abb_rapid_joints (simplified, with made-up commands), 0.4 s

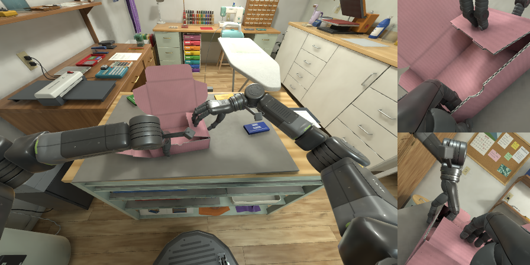R joints 72 42 -58 80 132 -68 -71, 530 -102 86, -3 55 -84, -6 83 55, 56, tips 15 12 124, 21 82 126, 4 84 126, -12 83 122, -28 84 109. L joints 91 30 -85 118 54 -91 84, 455 49 26, -13 0 -99, -99 5 13, 0, tips 18 -43 122, 19 -57 123, 5 -57 124, -12 -56 122, -28 -57 109. Torso joints 186. Base. Head -9 39. Camera 156 -16 467, 66 -12 -74, -16 -99 2
T_ROB_R: MoveAbsJ [72.4,42.0,-57.9,79.8,132.4,-68.4,-71.5], v10, fine, tool0;
T_ROB_R: g_MoveTo 55.9;
T_ROB_R: Set_thumb [15.2,11.8,124.5];
T_ROB_R: Set_index [20.8,81.6,125.7];
T_ROB_R: Set_middle [3.7,83.9,125.6];
T_ROB_R: Set_ring [-12.5,82.6,121.7];
T_ROB_R: Set_little [-27.5,84.5,109.4];
T_ROB_L: MoveAbsJ [90.5,30.2,-85.4,118.3,54.5,-90.7,84.0], v10, fine, tool0;
T_ROB_L: g_MoveTo 0.0;
T_ROB_L: Set_thumb [17.9,-43.1,121.7];
T_ROB_L: Set_index [18.8,-57.4,123.2];
T_ROB_L: Set_middle [4.8,-57.2,123.7];
T_ROB_L: Set_ring [-12.1,-55.7,121.8];
T_ROB_L: Set_little [-27.8,-56.6,109.0];
Set_torso [186.3];
Set_base [0.0,0.0,0.0];
Set_head [-9.1,38.8];

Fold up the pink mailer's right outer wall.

T_ROB_R: MoveAbsJ [72.5,41.9,-58.3,79.8,131.9,-68.4,-71.3], v10, fine, tool0;
T_ROB_R: g_MoveTo 55.7;
T_ROB_R: Set_thumb [15.2,11.7,124.5];
T_ROB_R: Set_index [20.9,81.4,125.7];
T_ROB_R: Set_middle [4.7,82.8,126.6];
T_ROB_R: Set_ring [-12.5,82.4,121.7];
T_ROB_R: Set_little [-27.5,84.6,109.4];
T_ROB_L: MoveAbsJ [90.8,30.0,-85.0,118.1,55.6,-91.3,83.8], v10, fine, tool0;
T_ROB_L: g_MoveTo 12.6;
T_ROB_L: Set_thumb [15.9,-31.4,122.5];
T_ROB_L: Set_index [18.8,-68.7,124.8];
T_ROB_L: Set_middle [4.6,-66.8,124.3];
T_ROB_L: Set_ring [-12.1,-65.4,121.7];
T_ROB_L: Set_little [-28.8,-67.4,109.0];
Set_base [0.1,0.1,0.0];
